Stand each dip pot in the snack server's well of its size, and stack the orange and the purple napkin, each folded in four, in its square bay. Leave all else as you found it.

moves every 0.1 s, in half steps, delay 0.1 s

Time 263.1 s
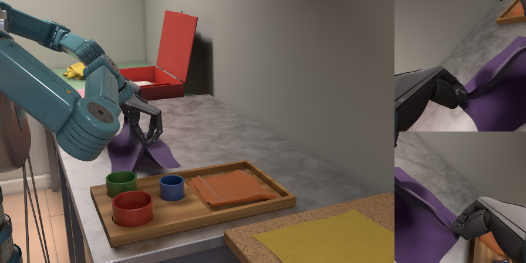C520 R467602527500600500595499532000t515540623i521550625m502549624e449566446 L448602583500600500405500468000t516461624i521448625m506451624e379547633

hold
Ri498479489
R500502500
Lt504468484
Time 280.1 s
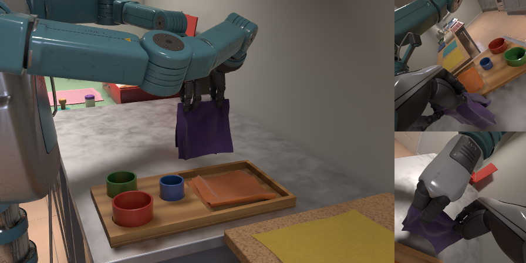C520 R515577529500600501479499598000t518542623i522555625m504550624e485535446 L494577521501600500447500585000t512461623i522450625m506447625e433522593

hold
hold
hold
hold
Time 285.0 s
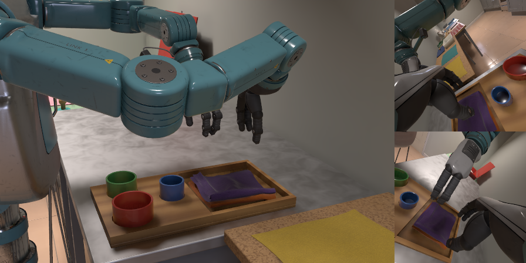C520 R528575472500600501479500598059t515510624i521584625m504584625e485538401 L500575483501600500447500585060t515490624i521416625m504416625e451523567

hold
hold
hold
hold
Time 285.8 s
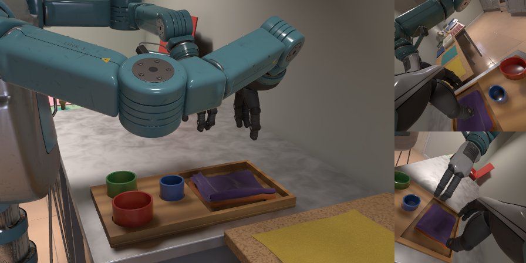C520 R527574471500600501479499598060t515510624i521584625m504584625e485537401 L499574484500600500447500585060t515491624i521416625m504416625e451523567

hold
hold
hold
hold
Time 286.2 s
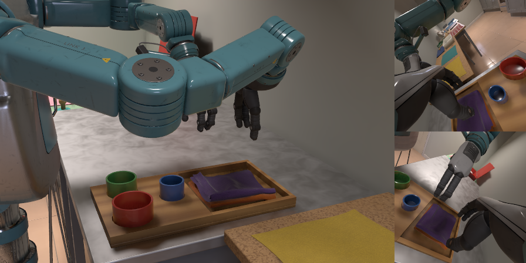C520 R527574471500600501479499598060t515510624i521584625m504584625e485537401 L499574484500600500447500585060t515491624i521416625m504416625e451523567

done
